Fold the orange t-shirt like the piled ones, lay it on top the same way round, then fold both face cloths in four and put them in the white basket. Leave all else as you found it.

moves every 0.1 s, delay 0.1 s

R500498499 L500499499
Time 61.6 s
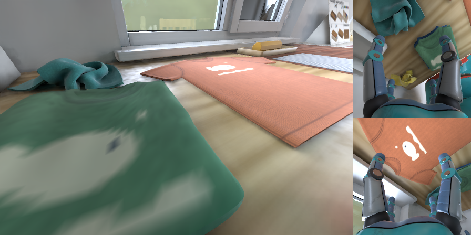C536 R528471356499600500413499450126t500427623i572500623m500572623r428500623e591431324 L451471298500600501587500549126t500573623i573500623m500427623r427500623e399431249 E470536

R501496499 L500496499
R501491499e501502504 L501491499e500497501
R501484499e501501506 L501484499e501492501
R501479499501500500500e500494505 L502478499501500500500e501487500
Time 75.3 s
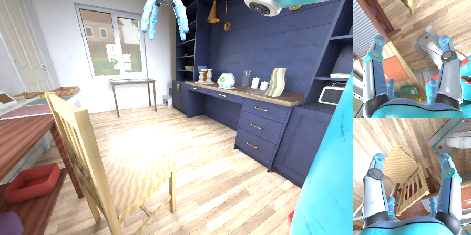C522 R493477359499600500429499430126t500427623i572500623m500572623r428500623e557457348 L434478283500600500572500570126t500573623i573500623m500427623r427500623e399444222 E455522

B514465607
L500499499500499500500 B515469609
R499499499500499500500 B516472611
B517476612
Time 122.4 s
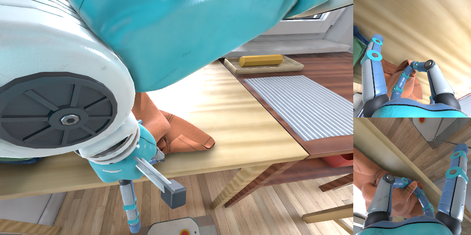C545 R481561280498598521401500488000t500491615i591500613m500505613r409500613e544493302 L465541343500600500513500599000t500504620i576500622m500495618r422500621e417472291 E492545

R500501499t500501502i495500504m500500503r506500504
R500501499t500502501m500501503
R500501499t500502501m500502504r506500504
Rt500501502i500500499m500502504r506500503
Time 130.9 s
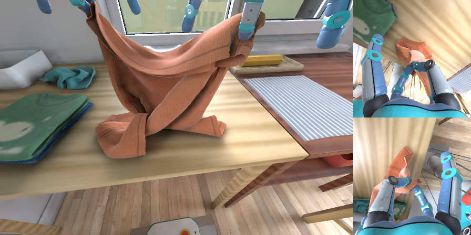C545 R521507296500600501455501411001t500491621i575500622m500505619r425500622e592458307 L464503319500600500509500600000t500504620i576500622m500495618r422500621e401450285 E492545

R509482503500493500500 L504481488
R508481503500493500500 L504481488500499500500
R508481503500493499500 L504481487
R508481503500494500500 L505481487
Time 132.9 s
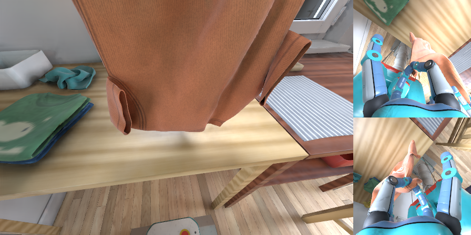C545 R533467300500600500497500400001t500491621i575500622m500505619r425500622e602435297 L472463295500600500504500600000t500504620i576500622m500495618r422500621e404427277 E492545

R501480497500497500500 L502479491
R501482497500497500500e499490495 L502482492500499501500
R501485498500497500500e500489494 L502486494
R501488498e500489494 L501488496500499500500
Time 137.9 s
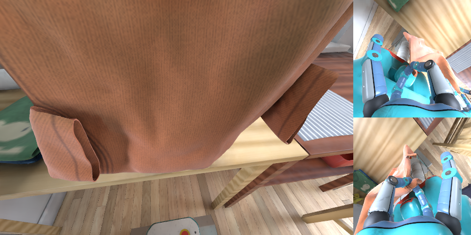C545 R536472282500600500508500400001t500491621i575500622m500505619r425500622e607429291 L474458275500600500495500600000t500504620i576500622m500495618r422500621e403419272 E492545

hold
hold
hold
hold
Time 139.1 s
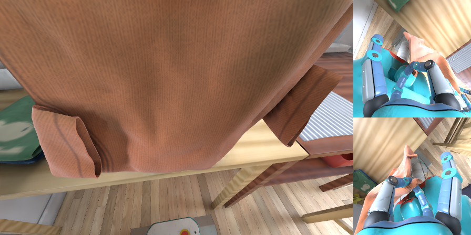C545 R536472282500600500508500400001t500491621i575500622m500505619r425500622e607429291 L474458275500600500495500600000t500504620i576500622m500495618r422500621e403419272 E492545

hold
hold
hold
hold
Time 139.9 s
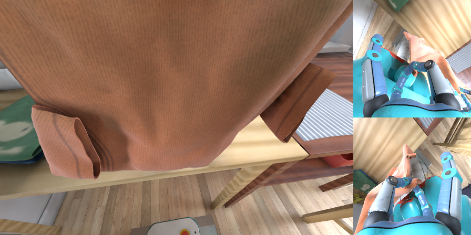C545 R536472282500600500508500400001t500491621i575500622m500505619r425500622e607429291 L474458275500600500495500600000t500504620i576500622m500495618r422500621e403419272 E492545

hold
R501502495 L500500495
R502505490 L501502490
R502508487500499500500 L502505487
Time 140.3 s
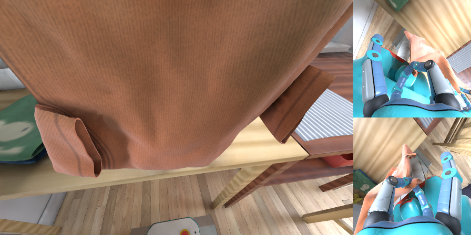C545 R536473281500600500508500400001t500491621i575500622m500505619r425500622e607429291 L474459274500600500495500600000t500504620i576500622m500495618r422500621e403419271 E492545

R503510486 L502507486
R502513487 L501509488501499499500
R502515490 L501511492
R501516497 L500514498500498500500
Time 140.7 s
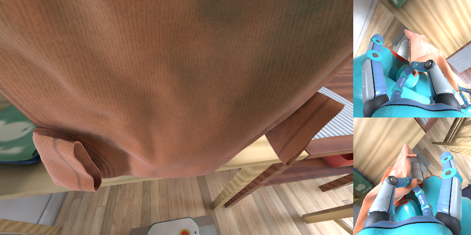C545 R537479276500600500509500400001t500491621i575500622m500505619r425500622e607430291 L474463269500600501495499600000t500504620i576500622m500495618r422500621e403419271 E492545

R500517504 L500516504499497500500
R499517509 L498517511499496500500e497507503
R498515513 L497515516500496500500
R497510516 L497511518501496500500
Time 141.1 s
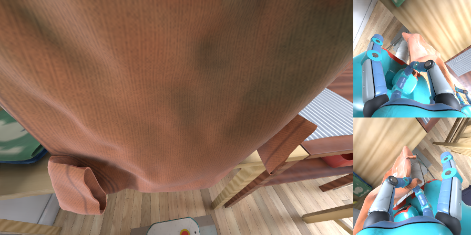C545 R537487278500600500509500400001t500491621i575500622m500505619r425500622e607434293 L474470272500600500490500599000t500504620i576500622m500495618r422500621e402421273 E492545

R497506517e501506503 L498507519501497500500
R498503518e501504501 L498504520500498500500
R498502519e501505502 L497502521500498500500
R497502520e500506503 L497502522501498500500
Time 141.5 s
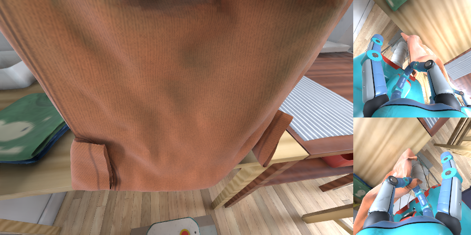C545 R536490287500600500509500400001t500491621i575500622m500505619r425500622e607437295 L473473281501600500486500599000t500504620i576500622m500495618r422500621e401424274 E492545

R497502521 L497502523501498500500
R497501521 L497502523500497500500
R497501521 L497502522
R497503519 L497503520501498500500
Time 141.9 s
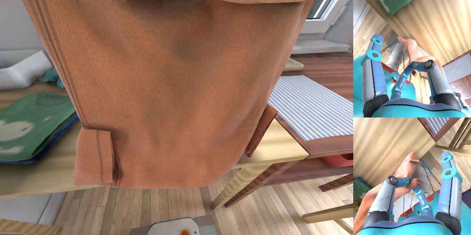C545 R534491296501600500509500400001t500491621i575500622m500505619r425500622e607440296 L472474291501600500482500598000t500504620i576500622m500495618r422500621e401427276 E492545

R497504518 L497504519501498500500
R498506517 L498506518
R498508517 L498509517500498501500
R498510516500500501500 L498511516
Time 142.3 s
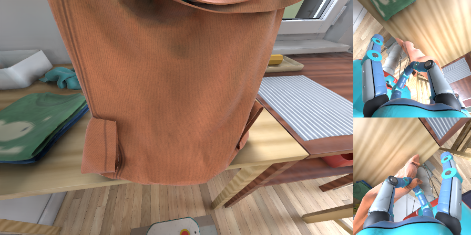C545 R534494304501600499509499400001t500491621i575500622m500505619r425500622e605443298 L471477300501600500480500598000t500504620i576500622m500495618r422500621e401430278 E492545

R498512516 L497512516501498500500
R498514515 L497514515
R497515515 L498515515500498500500
R498516515e496508504 L499516515500498500500
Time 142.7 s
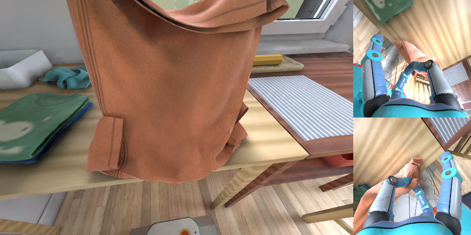C545 R533500312500600499509499400001t500491621i575500622m500505619r425500622e604447300 L470483307500600501478499597000t500504620i576500622m500495618r422500621e402434280 E492545

R498516515e495507504 L498517515
R498516514 L498516515501499500500
R498516514 L498516515501498500500
R498515514 L498515515500498500500
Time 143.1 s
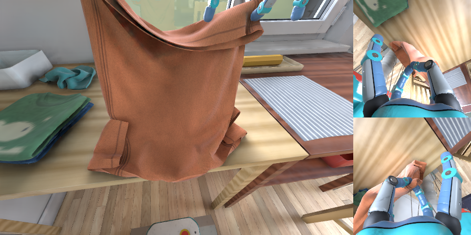C545 R532508318500600499509499400001t500491621i575500622m500505619r425500622e603451302 L469491314500600501475499597000t500504620i576500622m500495618r422500621e403439283 E492545

R498514515 L498514515500498500500
R498514515 L498514515
R498514514 L498514515501498500500
R498514514 L498515515
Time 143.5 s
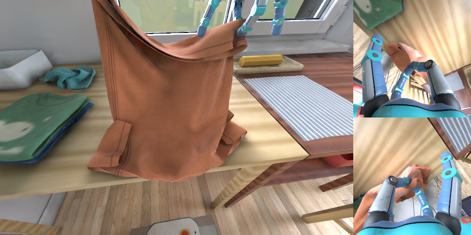C545 R531514325500600499508499400001t500491621i575500622m500505619r425500622e600456304 L468498321500600501473500596000t500504620i576500622m500495618r422500621e405443285 E492545

R498513514 L498514514500499500500
R498514514 L498514514500498500500
R498514514 L497515515
R498515514 L498515515500498500500
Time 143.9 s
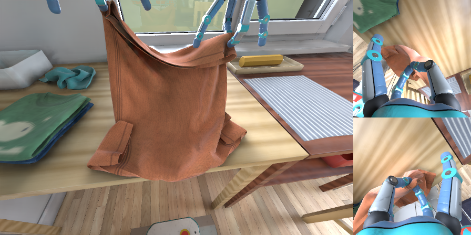C545 R530521332500600499509499400001t500491621i575500622m500505619r425500622e597460305 L467505328500600501470500595000t500504620i576500622m500495618r422500621e407448287 E492545

R498514514 L498514514
R498513512 L499512512501499500500
R499510510 L498510511501499500500
R499507507 L499508508
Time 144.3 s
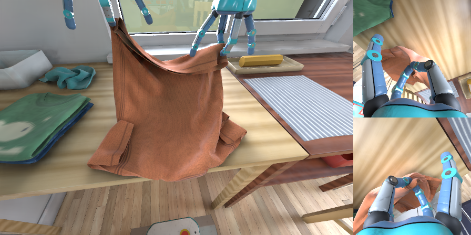C545 R529528338500600499508499400001t500491621i575500622m500505619r425500622e594464307 L466511334500600501469499595000t500504620i576500622m500495618r422500621e410452288 E492545

R499505505 L500506505500499500500
R500502503 L500502502
R500500500
L500498499
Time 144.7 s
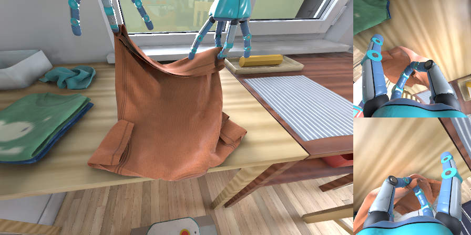C545 R529530340500600499508499400001t500491621i575500622m500505619r425500622e593466307 L466514337500600500468500595000t500504620i576500622m500495618r422500621e411454289 E492545

hold
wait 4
R500498501501500500500 L500498502501500500500
R500498504 L499499504
R500498506502500500500 L499499506502500501500
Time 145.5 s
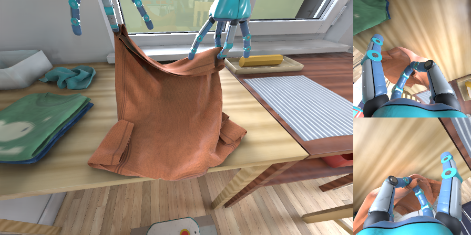C545 R529530341500600500508500400001t500491621i575500622m500505619r425500622e593466307 L466514338501600501468499595000t500504620i576500622m500495618r422500621e411454289 E492545

R499498507503499501500 L499499508503501501500
R499498509503499501500 L499499511504501501500
R500499510503500500500e497498501 L498500513504501501500
R500499511503500500500e496496501 L498500513504501501500
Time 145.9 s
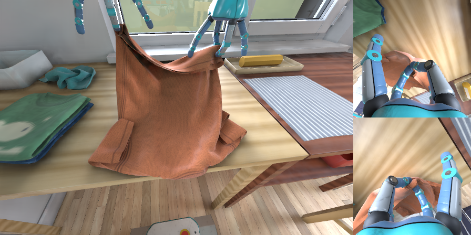C545 R529530345499600504509504400001t500491621i575500622m500505619r425500622e592466307 L466514342499600505469495595000t500504620i576500622m500495618r422500621e413454290 E492545

R500498511504500501500e497498501 L497500513504501501500
R499497511504500501500 L498500512504501500500
R500499511503500500500 L498501512504501500500
R499499512503500500500 L498501513505501501500
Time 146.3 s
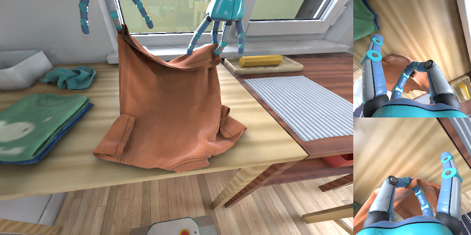C545 R529530350499600509509509401001t500491621i575500622m500505619r425500622e591466308 L465515348499599511470489595000t500504620i576500622m500495618r422500621e415456290 E492545

R499499511504500501500t500510494 L498501512505501501500
R500499510504500501500 L498501512505501501500
R500500510504500501500 L498502512505501501500
R500502510504500500500 L498503512505501501500
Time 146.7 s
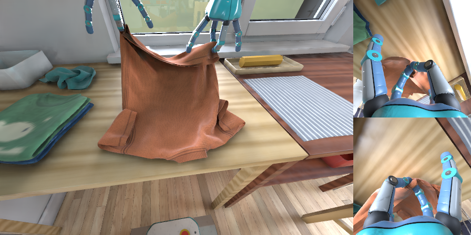C545 R529530355498599514509514401001t500491621i575500622m500505619r425500622e589466308 L464517354498598518472482594000t500504620i576500622m500495618r422500621e416456291 E492545

R500503510504500500500 L498504512505501501500
R500503510505500501500 L498504512505501501500
R500503510505500501500 L498504511505501501500
R500503509 L498504510505501501500
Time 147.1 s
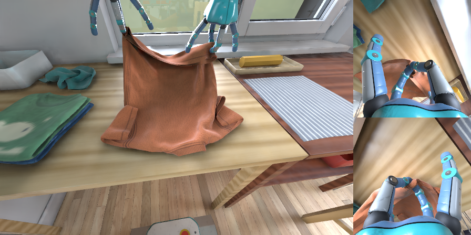C545 R529532360497598520509520402001t500491621i575500622m500505619r425500622e589467308 L463519360497597525474475593000t500504620i576500622m500495618r422500621e418458291 E492545

R500503507503500500500 L498503509504501500500
R500502505 L499502506503500500500
R500501503502500501500 L499501504503500500500
hold
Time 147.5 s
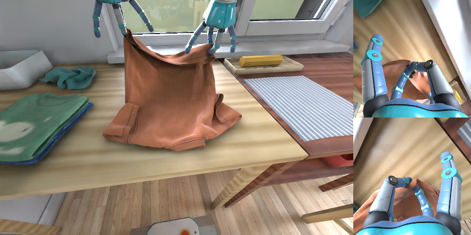C545 R529534363497597523509524403001t500491621i575500622m500505619r425500622e588469308 L462521364496595530474470592000t500504619i576500622m500495618r422500621e419460291 E492545

R500499500
hold
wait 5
R500500500 L500501501
R500502502501500500500 L500503503501500501500
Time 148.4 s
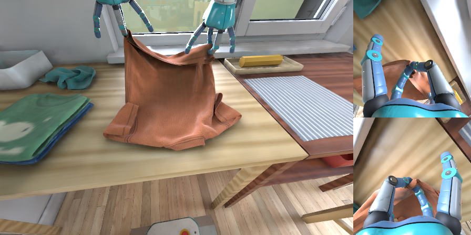C545 R529534364497597524508524403001t500491621i575500622m500505619r425500622e588469308 L462521364497595531475469592000t500504619i576500622m500495618r422500621e419460291 E492545

R500504503 L500506504502501501500
R500505504501500500500 L500509505503501501500
R500506505502500500500 L499511507503501501500
R500508506 L499512508504501501500
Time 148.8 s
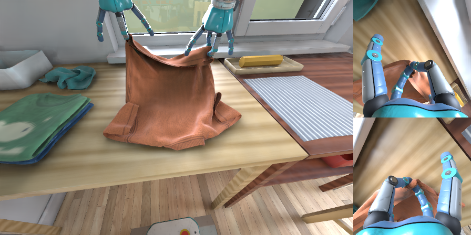C545 R528537366497597526509526404001t500491621i575500622m500505619r425500622e587470309 L462525367496594534476466591000t500504619i576500622m500495618r422500621e420462292 E492545

R500509506502500500500 L499513508504501501500
R499509505502500500500 L499514508504501501500
R499508505502501500500 L499514508504500501500
R499508505502500500500 L499513507504500501500
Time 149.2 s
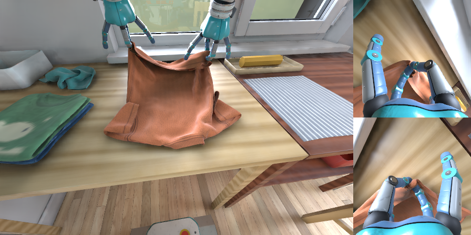C545 R528541369497596528508528404001t500491621i575500622m500505619r425500622e585473309 L461531371495592539478461589000t500504619i576500622m500495618r422500621e423467292 E492545

R500508505502500500500 L499513507504501501500
R500508504502500500500 L498513507504501501500
R499508503 L499514506504501501500
R499508503501500500500 L499514506504501501500
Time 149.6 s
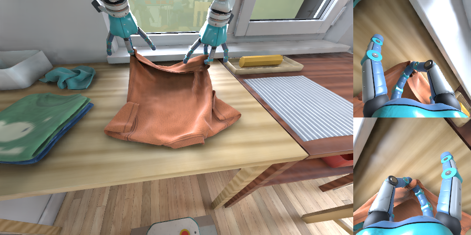C545 R528546371497595530508531405001t500491621i575500622m500505619r425500622e583476309 L461538374494590544479456587000t500504619i576500622m500495618r422500621e425471292 E492545

R500508504502500501500 L499514506503501501500
R500508504 L499514506503501500500
R500509503501500500500 L499514506503501500500
R499509502501500500500 L499515505502501501500
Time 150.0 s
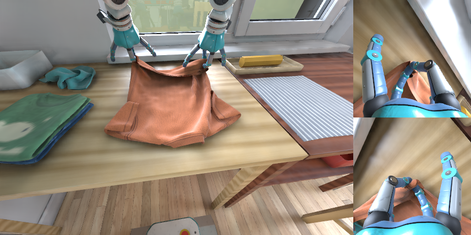C545 R528550373496595532508532406001t500491621i575500622m500505619r425500622e581479309 L460545378494588548480452585000t500504620i576500622m500495618r422500621e428476292 E492545

R499508502 L499514505502501501500
R500508503501500500500 L500514505503501501500
R500507502 L500513504
R500506501501500500500 L500511503502500501500
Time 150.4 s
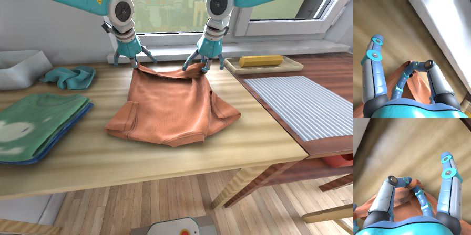C545 R528554374496594533508533406001t500491621i575500622m500505619r425500622e579482308 L460552380494586551482449584000t500504619i576500622m500495618r422500621e433482291 E492545

R500504500 L500507502
R500503500501500500500 L500505501502501500500
L499502500
hold
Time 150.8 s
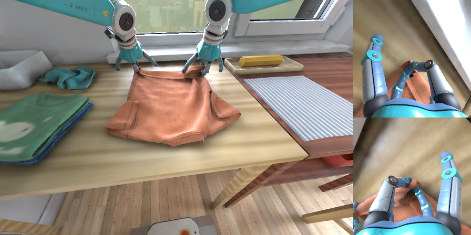C545 R528557375496594534508534406001t500491621i575500622m500505619r425500622e578483308 L460556381494585553483447583000t500504619i576500622m500495618r422500621e437486290 E492545

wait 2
Rt500509495i502500499m500489493r498500499 Lt500480483i502500499m500526477r498500499
Rt500502499i510500495m500498499r490500495 Lt500492493i510500495m500513491r492500495
Rt500494501i516500490m500509503r485500491 Lt500507501i512500494m500495502r487500491
Rt500492502i514500491m500512504r487500492 Lt500513503i515500491m500488505r488500492
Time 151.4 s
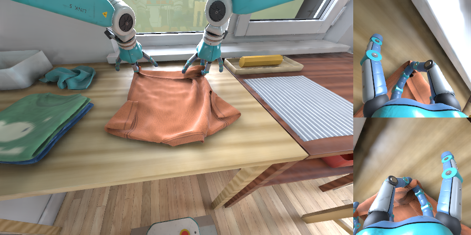C545 R528557375496594534508534406001t500491621i578500621m500505619r422500621e578483308 L460555381494585553483447583000t500504620i579500620m500495618r420500620e437486290 E492545

Rt500491502i511500492m500513504r489500492 Lt500512504i510500493m500487506r489500492
Rt500496501i508500494m500507502r492500494 Lt500508503m500490504r493500494
Rt500492501m500510501 Lt500509501i503500497m500489501
R500497500 L500497499i503500497m500493500r498500498
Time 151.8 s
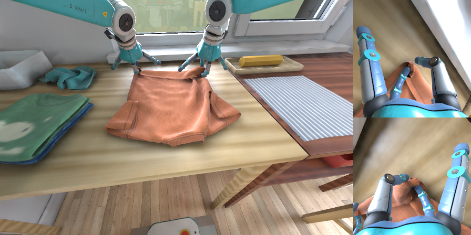C545 R528557375496594534508534406022t500482623i594500611m500517623r407500611e578483308 L460555382494585553483447583021t500517623i592500612m500484623r405500610e437486290 E492545

R500495501t500493500m500508500r499500499 L500496500t500505500i503500497m500494500r497500497
R499494502t500491500m500510500 L500494500t500507500i502500498m500493500
R499495501 L501495500t500505500i504500496
R500497500
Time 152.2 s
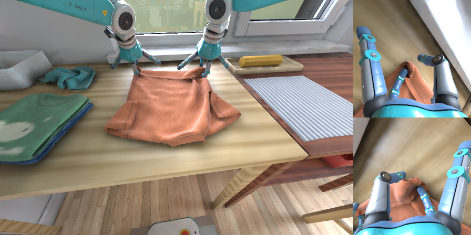C545 R528555376496594534508534406040t500473623i596500609m500526623r404500609e578483308 L460554382494585553483447583036t500525624i592500612m500476623r406500611e437486290 E492545

hold
hold
hold
hold
L500498499
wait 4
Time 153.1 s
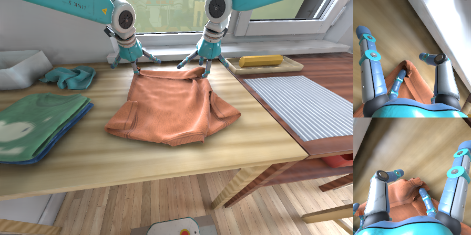C545 R528555376496594534508534406050t500468623i596500609m500532623r404500608e578483308 L460554382494585553483447583044t500528623i592500612m500472623r406500611e437486290 E492545

R500494501 L500494499499500500500t500501500m500499500
R500489502500501500500t500499500 L500489498t500502500m500498500
R500484503499501501500 L499485497498501501500
R500480502499501501500t500499500m500501500 L498482496497501501500t500502500m500498500
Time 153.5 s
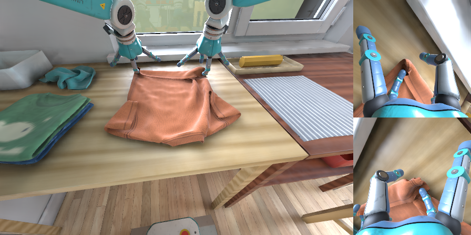C545 R528552377497594534507534406050t500468623i596500609m500532623r404500608e578482309 L460551382494585552483448584046t500530623i592500612m500471623r406500611e436484290 E492545

R501477502499502500500e500486503 L499479495497501500500
R501476502498502500500t500499500m500502500e499485503 L499477494496501500500m500498500
R501477501497503501500 L498478493495502500500t500501500m500499500
R502480500497506501500m500501500 L498480492495504501500
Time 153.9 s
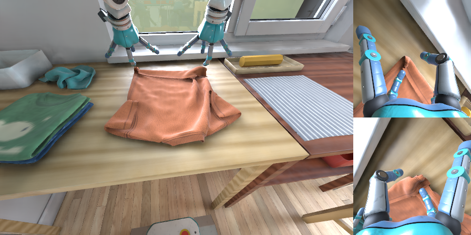C545 R528543378496595531505531405053t500467624i596500609m500533623r404500608e578476310 L459543380494588547485453587049t500531623i592500612m500469623r406500611e431478292 E492545

R503481498496509501500 L497482490494505501500
R504482496496511502500 L496483488493507501500
R506483494496513502500 L495483487493508502500
R508484491495513502500 L495484485493507502500
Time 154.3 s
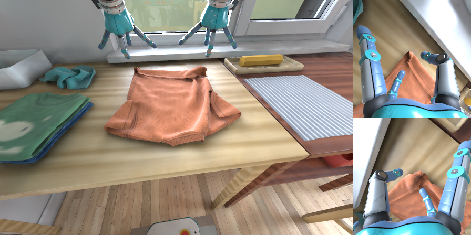C545 R529535377498596526490526404053t500467624i596500609m500534623r404500608e579472310 L458535375496592539494460592050t500532623i592500612m500468623r406500611e426472292 E492545

R508484488495512502500 L493485483492507501500
R510485487495512501500 L492485481492507501500
R511486484495513501500 L492486479493507501500
R512487482495513502500 L491487478493508502500
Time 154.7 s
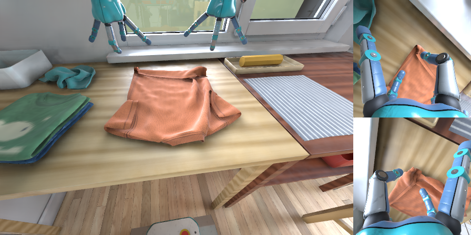C545 R533530372500598519471518406053t500467624i596500609m500534623r404500608e583469309 L455529368498596530505471595050t500532623i592500612m500468623r406500611e419467292 E492545

R513489481495512502500 L490489476492508502500
R515491479495512502500 L490490475492507501500
R514492480496511502500e519492495 L491492477493506501500
R512494482496509501500 L492493480495505501500
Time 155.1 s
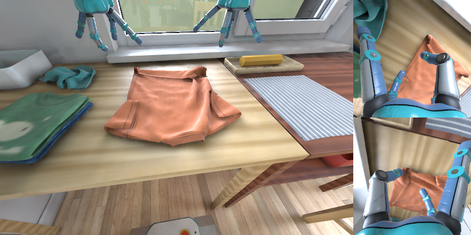C545 R539526363500599513454511412053t500467624i596500609m500534623r404500608e591466308 L450526357498598519517481597050t500532623i592500612m500468623r406500611e410462290 E492545

R509496485497507501500 L494495483496504501500
R507497488498505501500 L495497487496503501500
R504497493499503501500 L497497493
R501499497499501500500
